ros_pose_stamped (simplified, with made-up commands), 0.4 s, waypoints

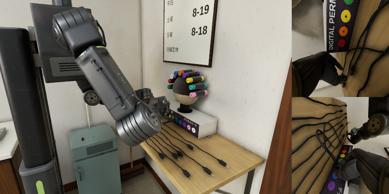R 515 -46 65, 68 -8 -73, 12 99 0, 2, tips 12 29 105, 13 49 106, 6 38 53, -8 35 47, -19 35 43. L 535 207 43, -2 68 -73, -100 -3 0, 9, tips 12 -24 105, 13 -54 105, 5 -37 62, -8 -34 56, -18 -33 50. Base. Camera 43 -704 444, 43 86 -29, 89 -45 -2
right_pose: {position: {x: 0.5150, y: -0.0462, z: 0.0650}, orientation: {x: 0.055, y: 0.929, z: -0.024, w: 0.365}}
right_gripper: {position: 0.0019}
right_thumb: {thumb_x: 0.0118, thumb_y: 0.0290, thumb_z: 0.1047}
right_index: {index_x: 0.0134, index_y: 0.0493, index_z: 0.1059}
right_middle: {middle_x: 0.0058, middle_y: 0.0376, middle_z: 0.0532}
right_ring: {ring_x: -0.0081, ring_y: 0.0353, ring_z: 0.0474}
right_little: {little_x: -0.0185, little_y: 0.0348, little_z: 0.0426}
left_pose: {position: {x: 0.5351, y: 0.2071, z: 0.0426}, orientation: {x: -0.667, y: 0.650, z: 0.262, w: 0.255}}
left_gripper: {position: 0.0092}
left_thumb: {thumb_x: 0.0125, thumb_y: -0.0237, thumb_z: 0.1047}
left_index: {index_x: 0.0127, index_y: -0.0544, index_z: 0.1055}
left_middle: {middle_x: 0.0053, middle_y: -0.0365, middle_z: 0.0624}
left_ring: {ring_x: -0.0085, ring_y: -0.0337, ring_z: 0.0556}
left_little: {little_x: -0.0180, little_y: -0.0325, little_z: 0.0502}
base: {forward: 0.0000, left: 0.0000, turn_left: 0.000}

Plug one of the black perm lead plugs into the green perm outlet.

right_pose: {position: {x: 0.5471, y: -0.0380, z: 0.0367}, orientation: {x: -0.003, y: 0.931, z: 0.000, w: 0.365}}
right_gripper: {position: 0.0000}
right_thumb: {thumb_x: 0.0138, thumb_y: 0.0420, thumb_z: 0.1004}
right_index: {index_x: 0.0159, index_y: 0.0360, index_z: 0.1010}
right_middle: {middle_x: 0.0057, middle_y: 0.0371, middle_z: 0.0534}
right_ring: {ring_x: -0.0082, ring_y: 0.0349, ring_z: 0.0478}
right_little: {little_x: -0.0181, little_y: 0.0349, little_z: 0.0433}
left_pose: {position: {x: 0.5352, y: 0.2072, z: 0.0425}, orientation: {x: -0.667, y: 0.650, z: 0.262, w: 0.254}}
left_gripper: {position: 0.0095}
left_thumb: {thumb_x: 0.0125, thumb_y: -0.0235, thumb_z: 0.1050}
left_index: {index_x: 0.0125, index_y: -0.0549, index_z: 0.1055}
left_middle: {middle_x: 0.0052, middle_y: -0.0364, middle_z: 0.0624}
left_ring: {ring_x: -0.0085, ring_y: -0.0338, ring_z: 0.0548}
left_little: {little_x: -0.0177, little_y: -0.0325, little_z: 0.0503}
base: {forward: -0.0001, left: -0.0001, turn_left: 0.000}
